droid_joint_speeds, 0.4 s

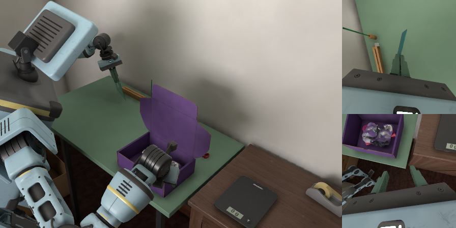R joints 56 68 -6 111 -89 91 -23, 482 -396 184, 32 38 -87, 77 -64 0, 59. L joints 90 65 -45 103 -92 90 -56, 528 359 174, 23 -28 -93, -97 -5 -23, 1. Torso joints 375. Base. Camera 150 -1120 1000, 35 75 -56, 92 -40 5

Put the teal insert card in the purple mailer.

[0.00, 0.00, 0.00, 0.00, 0.00, 0.00, 0.00, 0.47, -0.14, -0.04, 0.04, 0.66, -0.06, -0.26, 0.17, 0.96, 0.000, 0.000, 0.000, 0.000]
